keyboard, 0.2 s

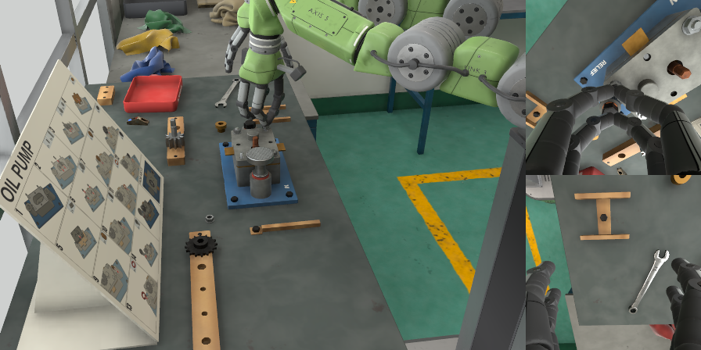R -18 495 1274, 0 100 0, -99 0 -13, 126, tips 18 -74 147, 18 74 146, -18 74 147, -18 -75 147. L -15 510 1015, -8 100 6, -57 0 -82, 0, tips 18 8 144, 18 -6 145, -18 -4 145, -18 6 145. Base. Camera 606, -1 54 84, 100 2 0

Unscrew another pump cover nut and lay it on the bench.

L> r1
